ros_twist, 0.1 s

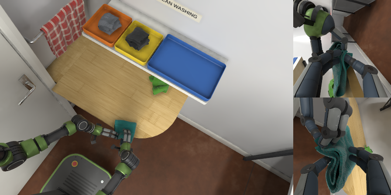R 474 -130 23, 74 49 -45, 54 -5 84, 32, tips 0 -25 146, 12 24 146, -12 24 147. L 434 -92 16, 28 -93 -24, -7 23 -97, 5, tips 0 11 143, 12 -10 145, -12 -11 146. Base. Camera 256 -249 1284, 36 9 -93, 50 -86 11

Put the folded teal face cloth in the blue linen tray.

right_twist: {linear: {x: 0.000, y: 0.000, z: 0.000}, angular: {x: 0.00, y: 0.00, z: 0.00}}
right_gripper: {position: 0.035}
right_thumb: {thumb_x: 0.000, thumb_y: -0.024, thumb_z: 0.001}
right_index: {index_x: 0.000, index_y: 0.024, index_z: 0.001}
right_middle: {middle_x: 0.000, middle_y: 0.031, middle_z: 0.001}
left_twist: {linear: {x: 0.007, y: 0.001, z: 0.015}, angular: {x: 0.00, y: 0.00, z: 0.00}}
left_gripper: {position: 0.000}
left_thumb: {thumb_x: 0.000, thumb_y: 0.000, thumb_z: 0.000}
left_index: {index_x: 0.000, index_y: 0.000, index_z: 0.000}
left_middle: {middle_x: 0.000, middle_y: 0.000, middle_z: 0.000}
cmd_vel: {linear: {x: 0.000, y: 0.000}, angular: {z: 0.00}}
